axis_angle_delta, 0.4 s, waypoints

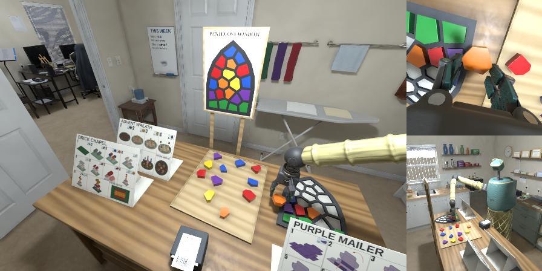R 644 -370 959, 0 1 -100, 52 85 1, 60. Base. Head 0 33. Camera 139 -2 1626, 83 0 -55, 0 -100 0

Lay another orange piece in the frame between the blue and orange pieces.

position: 2.2 -12.4 -1.0; rotation: -0.03 0.01 -1.00 19.0; gripper: 4.8
base: 0.0 0.0 0.0
head: 0.1 0.0
